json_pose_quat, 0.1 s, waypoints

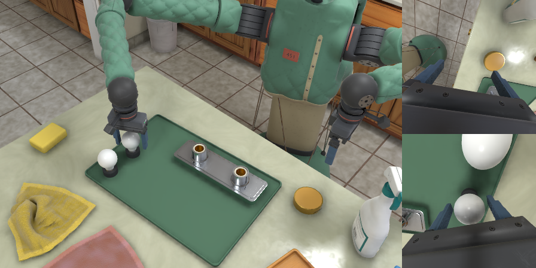R 791 -402 56, 0 0 -100, 17 -99 0, 80. L 657 207 154, 0 0 -100, 97 -25 0, 110. Camera 1535 154 1004, -65 -27 -71, -39 92 0
{"right": {"position": [0.791, -0.402, 0.056], "rotation": [0.001, -0.997, -0.083, 0.000], "gripper": 0.080}, "left": {"position": [0.657, 0.207, 0.154], "rotation": [0.000, 0.792, 0.611, -0.001], "gripper": 0.110}}

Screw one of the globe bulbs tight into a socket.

{"right": {"position": [0.792, -0.402, 0.056], "rotation": [0.004, -0.996, -0.087, -0.001], "gripper": 0.040}, "left": {"position": [0.657, 0.208, 0.154], "rotation": [-0.001, 0.791, 0.611, 0.003]}}
